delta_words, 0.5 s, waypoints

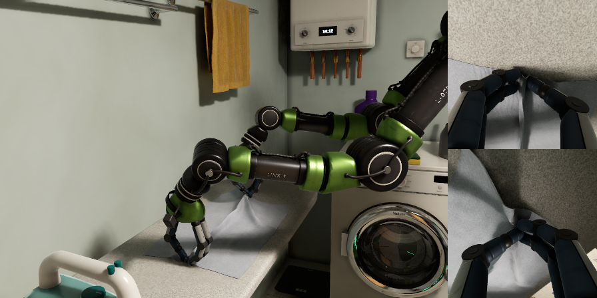R 61 395 1162, 2 100 0, 97 -2 24, 0, tips 0 -7 141, 12 2 141, -12 1 146. L -94 423 812, 3 100 -2, -90 3 43, 11, tips 0 16 143, 12 -12 145, -12 -13 145. Camera 1318, -1 22 98, 100 4 0

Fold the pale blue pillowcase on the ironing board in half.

R right 0t500521488i500489494m500475485 L left 10 away 5 open 33t500519503i500485502m500487501
